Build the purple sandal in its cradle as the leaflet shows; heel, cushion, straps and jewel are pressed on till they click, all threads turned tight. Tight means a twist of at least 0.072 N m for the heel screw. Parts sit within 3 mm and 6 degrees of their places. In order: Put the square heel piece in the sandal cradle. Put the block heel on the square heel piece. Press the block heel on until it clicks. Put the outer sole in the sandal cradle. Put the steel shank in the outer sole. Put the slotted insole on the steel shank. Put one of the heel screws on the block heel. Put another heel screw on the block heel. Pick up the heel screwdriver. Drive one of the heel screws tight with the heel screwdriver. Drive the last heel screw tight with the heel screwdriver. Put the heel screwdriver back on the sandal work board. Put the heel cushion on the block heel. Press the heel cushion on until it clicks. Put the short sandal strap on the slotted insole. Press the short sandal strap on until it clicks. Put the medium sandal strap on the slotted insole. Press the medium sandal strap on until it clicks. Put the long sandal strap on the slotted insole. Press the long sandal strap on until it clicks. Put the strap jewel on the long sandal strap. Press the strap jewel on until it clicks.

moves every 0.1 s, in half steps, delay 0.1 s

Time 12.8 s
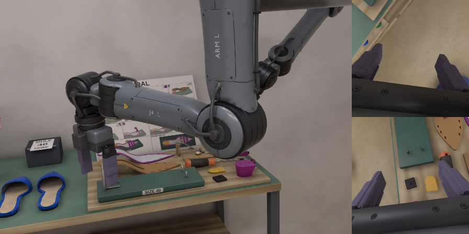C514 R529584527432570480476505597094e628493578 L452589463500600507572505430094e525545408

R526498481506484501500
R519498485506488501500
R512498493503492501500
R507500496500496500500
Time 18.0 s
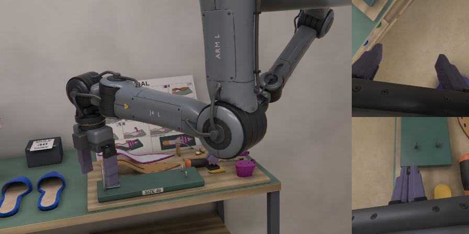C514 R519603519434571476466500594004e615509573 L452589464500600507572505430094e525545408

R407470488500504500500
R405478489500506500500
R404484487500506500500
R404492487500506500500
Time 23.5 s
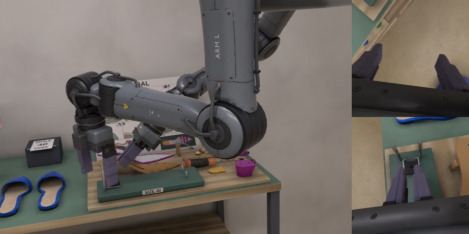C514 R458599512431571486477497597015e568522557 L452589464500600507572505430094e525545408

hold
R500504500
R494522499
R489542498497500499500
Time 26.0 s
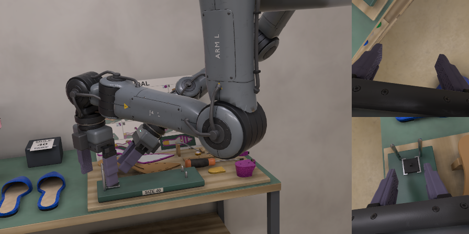C514 R457602512431571484477500597054e567523556 L452589463500600507572505430094e525545408

hold
hold
R535500506501500497537
R571500512501500494500
R596504517502502492500
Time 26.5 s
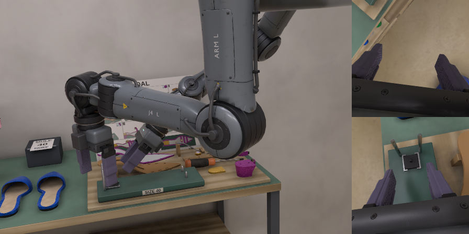C514 R462602513432572484477500597056e569522557 L452589463500600507572505430094e525545408

R601502517501502490500
R605500516502500489500
R607500520502500489500
R607502520502502489500
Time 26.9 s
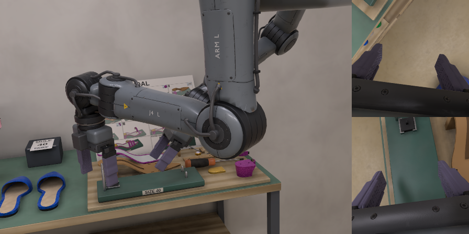C514 R485602517438577486478500598092e585519566 L452589463500600507572505430094e525545408

R606502518502502489500
R605500516501500490500
R604500519501500490500
R605502521502500489500
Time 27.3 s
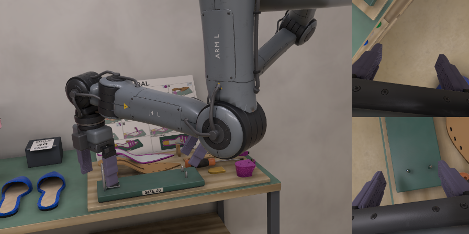C514 R509602521444582488479500598092e602513572 L452589463500600507572505430094e525545408

R606502518502502489500
R606500518502502489500
R608502517502500489500
R606500518502500489500
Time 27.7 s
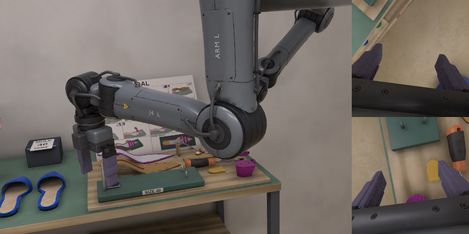C514 R533602525451587490480500598092e617505576 L452589463500600507572505430094e525545408

R603500517502502489500
R586500516502502492500
R564502511501500494500
R534502505
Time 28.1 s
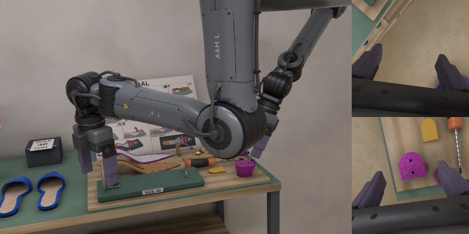C514 R554602528458590492481500598092e630495576 L452589463500600507572505430094e525545408

R510500501
hold
hold
R490516499500498500478
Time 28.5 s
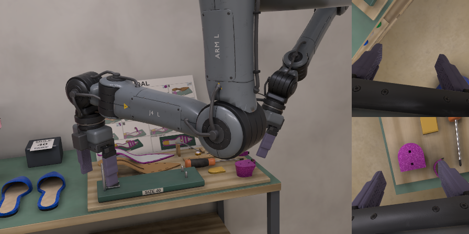C514 R556602529458590492481500598092e632492576 L452589463500600507572505430094e525545408

R478534499500496500500
R475540497500496500500
R477538498500496500500
R484532501
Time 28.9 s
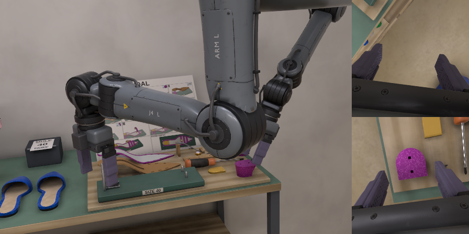C514 R552609528458591491478500598075e628498576 L452589463500600507572505430094e525545408

R491522501
R497512499
hold
hold
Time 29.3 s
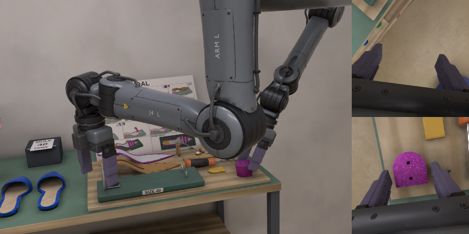C514 R550613528458590491478500597070e625502575 L452589463500600507572505430094e525545408

hold
R500500500500500500460
R500500500500500500460
R500500500500500500460
R500500500500500500460
R500500500500500500460
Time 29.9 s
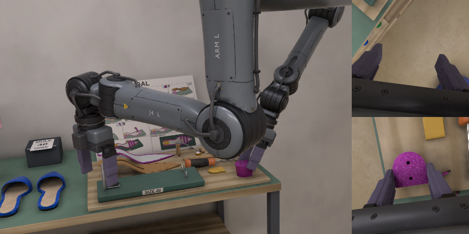C514 R550613528458590491478500597054e625502574 L452589463500600507572505430094e525545408

R500500500500500500490
R500500500500500500490
R500500500500500500490
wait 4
R492472498
R476446496
R448450493
R419464488
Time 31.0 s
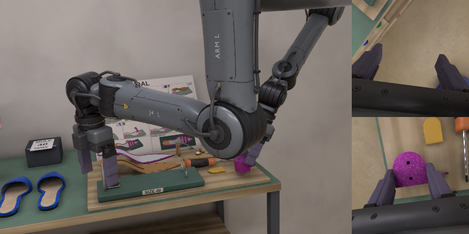C514 R548607528458590491478500597054e626499576 L452589463500600507572505430094e525545408

R404474483
R404480483e424530503
R407484483e419530499
R405484484
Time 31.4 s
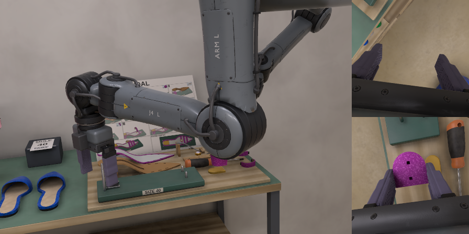C514 R529601524458590491478500597054e613505577 L452589463500600507572505430094e525545408

R405488484
R402490484
R402492484
R404492483
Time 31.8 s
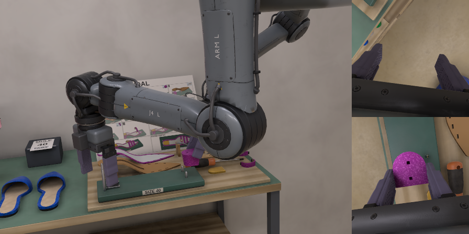C514 R507598521458590491478500597054e594512574 L452589463500600507572505430094e525545408

R404494483
R404498483
R405502484
R408504485
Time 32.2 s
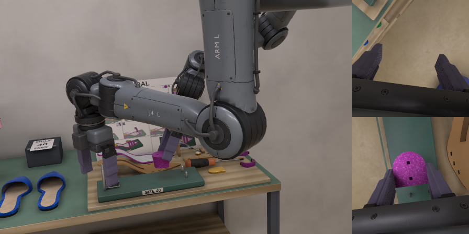C514 R485598517459591491478500597054e575516567 L452589463500600507572505430094e525545408

R423506487
R441508490
R471506495
hold
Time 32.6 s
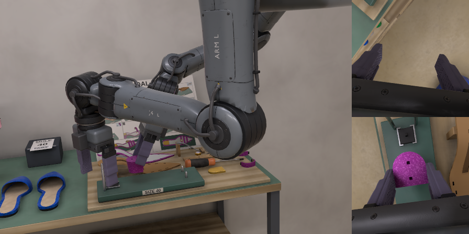C514 R468599514459591491478500597054e560516559 L452589463500600507572505430094e525545408

hold
hold
R482502495
R464506492
